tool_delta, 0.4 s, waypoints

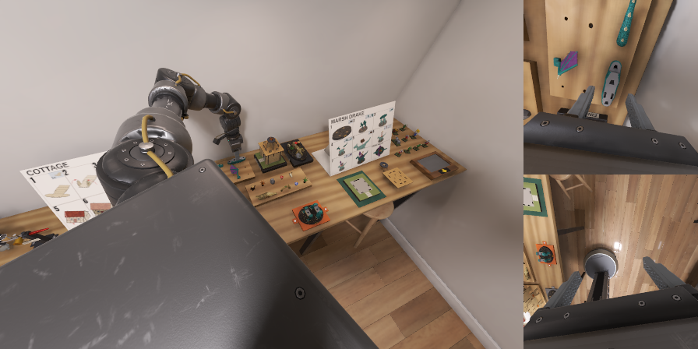R 535 310 5, 0 100 0, 64 0 -77, 110. L -139 678 654, 0 100 0, -36 0 93, 56. Base. Head 50 53. Camera 759, 0 80 61, 100 0 0

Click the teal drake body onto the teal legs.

R500500500 L498500545500500501500 B500500500
